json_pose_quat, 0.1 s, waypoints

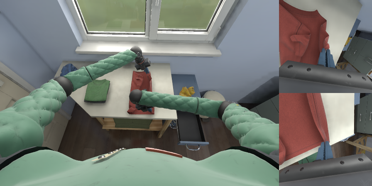R 495 -77 833, -1 -45 -89, -3 -89 45, 2. L 803 -68 896, -1 -44 -90, -2 -90 44, 3. Base. Head 0 57. Camera 135 -2 1637, 53 0 -85, 0 -100 0
{"right": {"position": [0.495, -0.077, 0.833], "rotation": [0.231, 0.973, -0.014, 0.000], "gripper": 0.002}, "left": {"position": [0.803, -0.068, 0.896], "rotation": [0.225, 0.974, -0.009, -0.004], "gripper": 0.003}, "base": [0.000, 0.000, 0.000], "head": [-0.002, 1.001]}

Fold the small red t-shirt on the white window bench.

{"right": {"position": [0.495, -0.058, 0.824], "rotation": [0.313, 0.950, -0.015, -0.006], "gripper": 0.000}, "left": {"position": [0.805, -0.026, 0.872], "rotation": [0.311, 0.950, 0.036, -0.021], "gripper": 0.001}, "base": [0.000, 0.001, 0.000], "head": [0.000, 1.000]}
